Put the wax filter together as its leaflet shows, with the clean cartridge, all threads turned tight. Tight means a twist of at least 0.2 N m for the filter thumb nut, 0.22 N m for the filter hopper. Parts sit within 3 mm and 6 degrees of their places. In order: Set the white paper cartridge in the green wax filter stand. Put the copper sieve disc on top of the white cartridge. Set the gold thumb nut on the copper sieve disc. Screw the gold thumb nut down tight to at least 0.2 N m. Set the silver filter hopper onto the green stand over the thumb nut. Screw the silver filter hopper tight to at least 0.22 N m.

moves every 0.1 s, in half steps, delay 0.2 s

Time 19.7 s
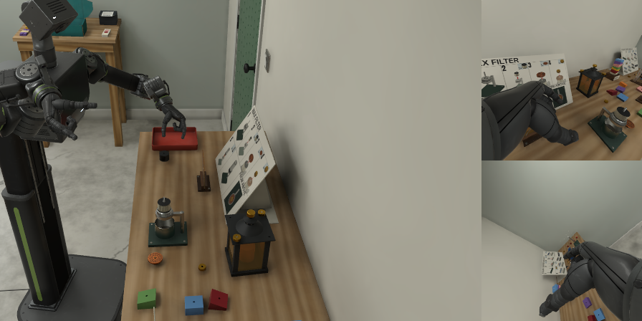C534 R420628473598507479478532408061t513489603i513589604m505537563r491534559l482532552e312637489 L454709598494571430400500508037t512495605i513427606m506463562r492467555l482468550e409711695

R581576565563466493500e553502469
R611612602601456491500r500500498e576510455
R625642639640452490500e597526444
R626660672682458495500e616544437
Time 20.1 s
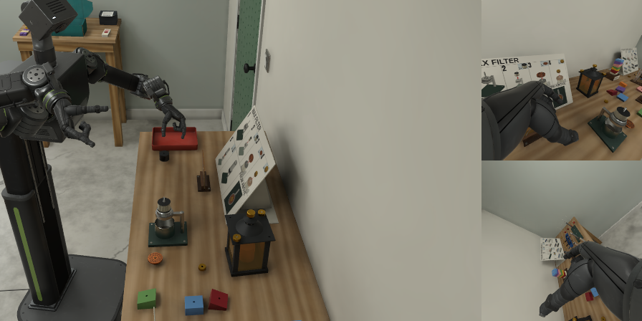C534 R428635479599507492490551414061t513489603i513589604m505537563r491534557l482533550e316637487 L454709598494571430400500508037t512495605i513427606m506463562r492467555l482468550e409711695

R613660694720472506500e626568436
R593646699754492521500e627600440
R577626677780518542500e622634448
R567610629796542564500e601662461
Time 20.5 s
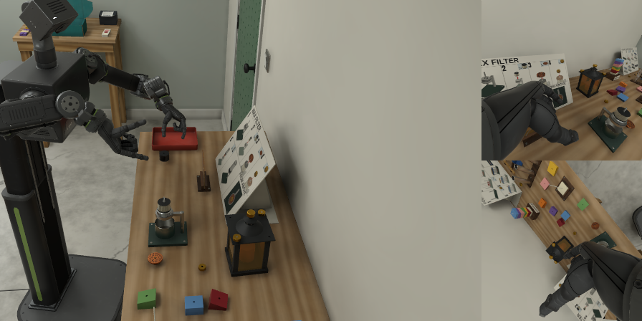C534 R449660506599497517504600495061t513489603i513589604m505537563r491534556l482533550e333642477 L454709598494571430400500508037t512495605i513427606m506463562r492467555l482468550e409711695

R565612567803564585500e574684477
R561636500800582601500
R549676445791596610500
R522724408771608613500
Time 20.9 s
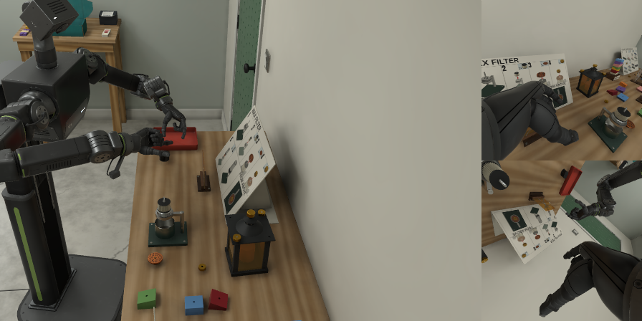C534 R461679525598518499501500600061t513489603i513589604m505537563r491534556l482533550e350663470 L454709598494571430400500508037t512495605i513427606m506463562r492467555l482468550e409711695

R483762394744618609500e447666543
R441778402711620604500
R408768423674614595500
R392734450636600583500
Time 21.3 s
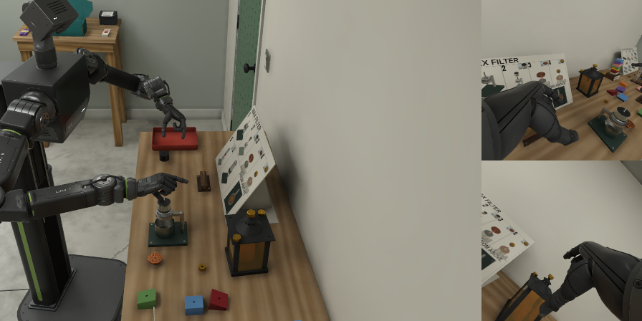C534 R464714513572567518568427501061t513489603i513589604m505537563r491534556l482533550e350694473 L454709598494571430400500508037t512495605i513427606m506463562r492467555l482468550e409711695

R397684472598580566500e444556540
R421622487562556546500e463534527
R452568495532532527500e481516513
Re493506504
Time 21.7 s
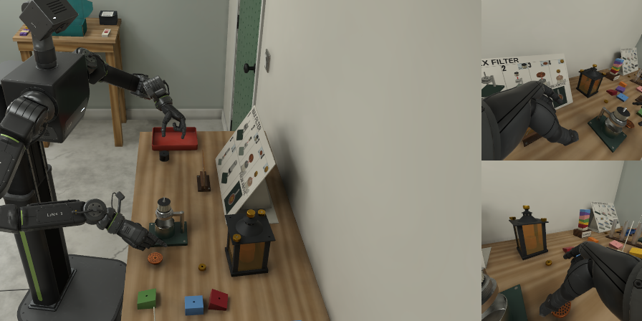C534 R448750505556573539567487427061t513489603i513589604m505537563r491534556l482533550e338709482 L454709598494571430400500508037t512495605i513427606m506463562r492467555l482468550e409711695

hold
R496502501501502502500
hold
R498498501
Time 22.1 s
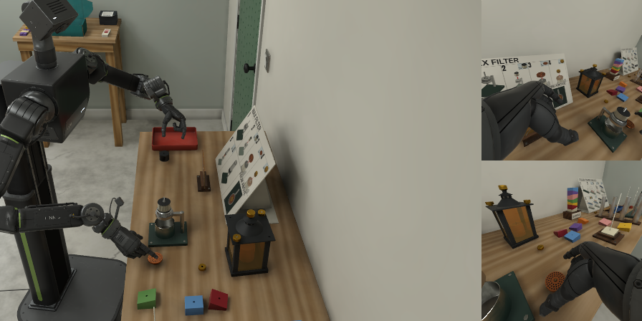C534 R444756505554574541560500420061t513489603i513589604m505537563r491534556l482533550e336711483 L454709598494571430400500508037t512495605i513427606m506463562r492467555l482468550e409711695

hold
hold
R498496501
R496496501
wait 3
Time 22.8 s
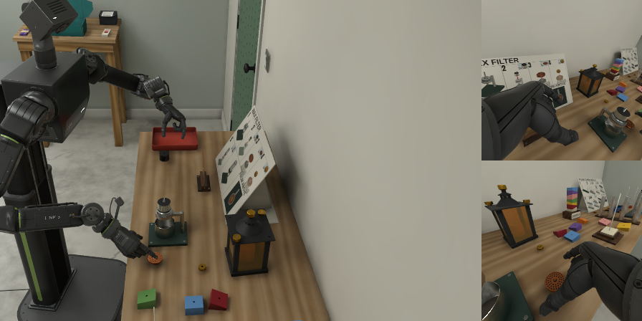C534 R444756505554574540560500420061t513489603i513589604m505537563r491534556l482533550e336710483 L454709598494571430400500508037t512495605i513427606m506463562r492467555l482468550e409711695

R510516499t500502501i500498501
R521534495t500507501i500493501
R526546495t500512501i500489501
R522546497t500512501i500488501
R513542502
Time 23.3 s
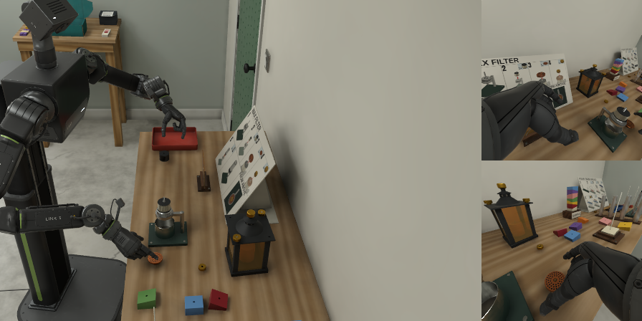C534 R446758504554574541560500420058t513491604i513586605m505537563r491534556l482533550e337712484 L454709598494571430400500508037t512495605i513427606m506463562r492467555l482468550e409711695

R508538504t500504499i500498499
R504526505t500495499i500499500l501500499
Rt500502500i500492500m500500498r500500498l501500498
Rt500502500i499500500m500499500r501500500l501500500
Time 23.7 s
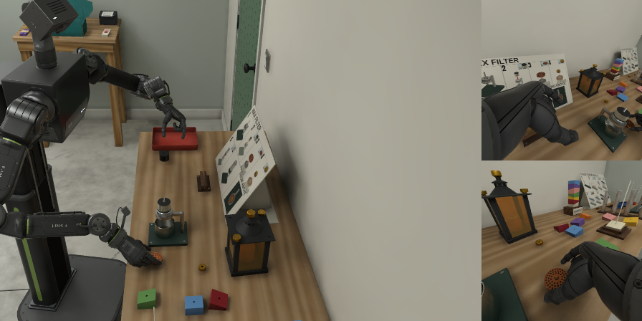C534 R449765504554574541560500420039t513504605i513574606m505537563r491534556l482533550e339717487 L454709598494571430400500508037t512495605i513427606m506463562r492467555l482468550e409711695

Ri500498500m500500499
Rt500497499i500504499m500500501r500500501l500500501
Rt500497500i500501500
Rt500504500i500494500m500500499r500500499l500500499
Rt500504500i500494500m500500501r500500499l500499500
Rt500509500i500490500m500500501r500501500l500499500
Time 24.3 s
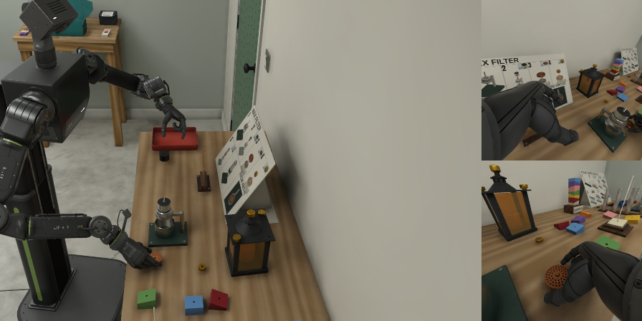C534 R449767504554574541560500420040t513502605i513573605m505537562r492534556l482533550e340719488 L454709598494571430400500508037t512495605i513427606m506463562r492467555l482468550e409711695

Rt500509500i500495500m500500501r500500501l500500501
Rt500509500i500495500
Rt500498500i500497500
Rt500502500i501492499m500500499r500500499l500500499
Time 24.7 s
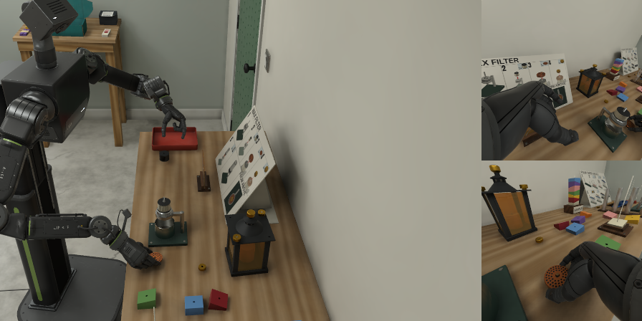C534 R449767504554574540560500420028t513510605i513565606m505536563r492534555l482532550e340719488 L454709598494571430400500508037t512495605i513427606m506463562r492467555l482468550e409711695

Rt500507499i501488498m500500497r500500497l501500498
Rt500510498i501486497
Rt500513498i501485497m500500497r500500497l501500498
R497492503t501513498i502484497m500500497l501500498
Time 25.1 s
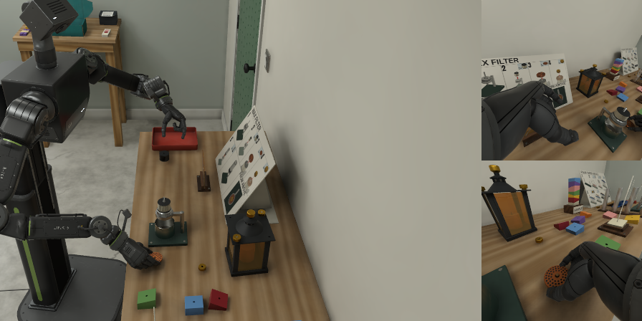C534 R449767504554574540560500420027t513511605i513564606m505537562r492534555l482533550e340719488 L454709598494571430400500508037t512495605i513427606m506463562r492467555l482468550e409711695

R497482503r500500498
R497466503m500500497r500500498l500500498e502478482
R496448506r500500498l500500498
R496426518500498500500
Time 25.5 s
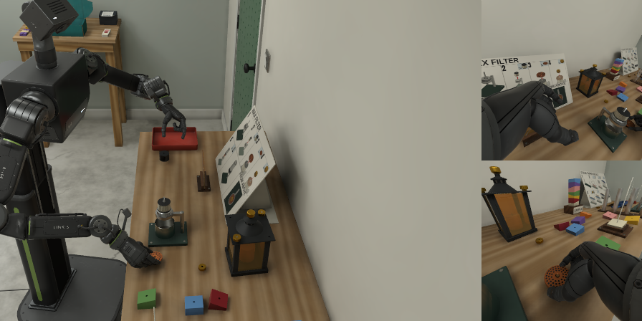C534 R449766504554574540560500420025t513512604i513563606m505537558r492534552l483533547e340719488 L454709598494571430400500508037t512495605i513427606m506463562r492467555l482468550e409711695

R493404536500492500500m500500498r500500498l500500498
R493390549500488500500e512442460
R491392554500484500500e516438461
R492394551500484500500i501486497m500501498r500501499l500501499e521436461
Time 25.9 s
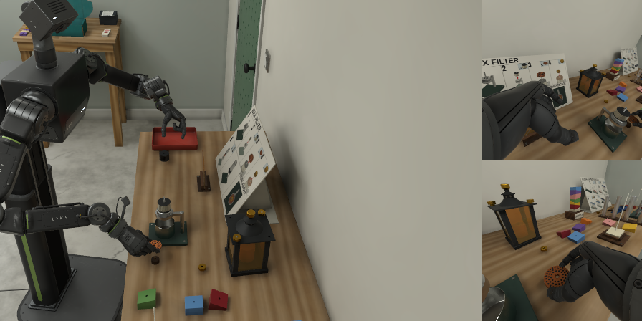C534 R449754507553574541561500421026t513511604i513562606m505537555r492533549l482533545e340713484 L454709598494571430400500508037t512495605i513427606m506463562r492467555l482468550e409711695

R492396551500482500500e524436464
R492400551500482500500e526440470
R491412554500482500500e526448476
R491430556501484497500r499501499l500501499e526464485
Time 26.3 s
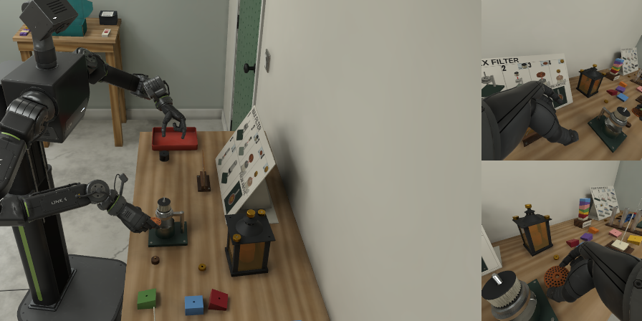C534 R448737515550574546568500427026t513511604i513562606m505538553r492534548l482534544e343703478 L454709598494571430400500508037t512495605i513427606m506463562r492467555l482468550e409711695

R492454558502486499500e523492494
R493474549e522508501
R494488532500494500500
hold
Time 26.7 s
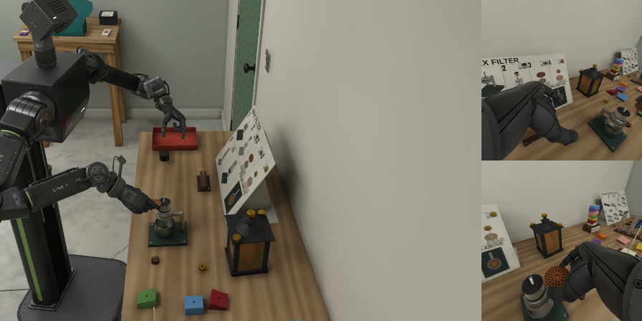C534 R447727524546574550574500432026t513511604i513562605m505538553r491535547l482535543e346697475 L454709598494571430400500508037t512495605i513427606m506463562r492467555l482468550e409711695

hold
hold
hold
hold
hold
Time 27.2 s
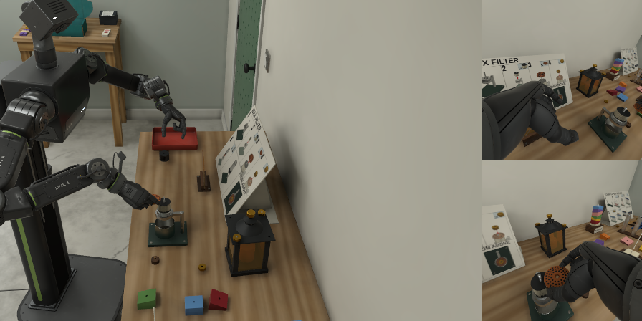C534 R446726527545574551575500434026t513511604i513562605m505538553r491535547l482535543e348698475 L454709598494571430400500508037t512495605i513427606m506463562r492467555l482468550e409711695

R496500501
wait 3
R511500515
R527502529
R538502542
R541502547
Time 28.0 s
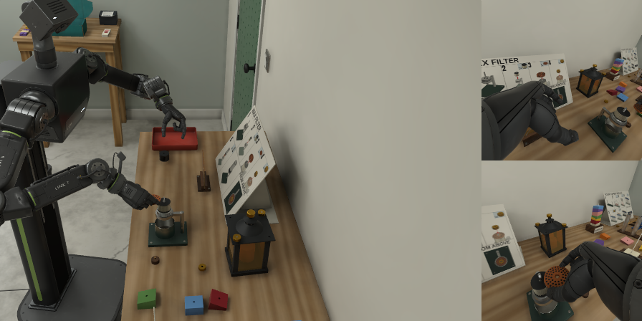C534 R447726527545574550575500434026t513511604i513562605m505538553r491535547l482535543e348699476 L454709598494571430400500508037t512495605i513427606m506463562r492467555l482468550e409711695

R529502536
R514504523
R503506509
R497508503
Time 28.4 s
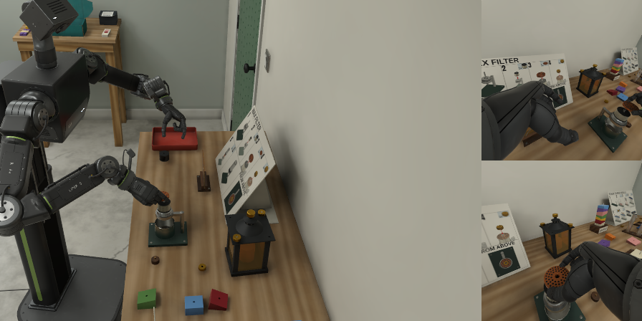C534 R453727533545574550575500434026t513511604i513562605m505538553r491535547l482535543e356710481 L454709598494571430400500508037t512495605i513427606m506463562r492467555l482468550e409711695

R496510501
R498512501
R498514501
R498516501
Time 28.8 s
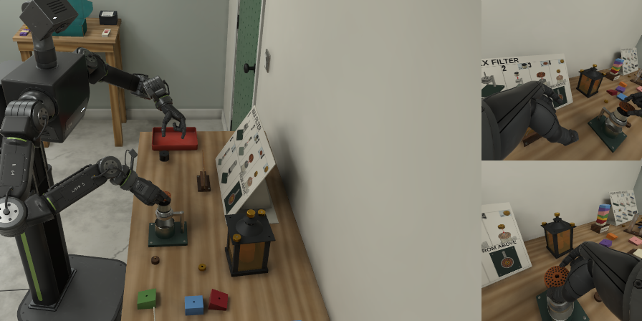C534 R453729534545574551575500434026t513511604i513562605m505538553r491535547l482535543e357711482 L454709598494571430400500508037t512495605i513427606m506463562r492467555l482468550e409711695

R498518501
R498518501
R498516501
R496512501
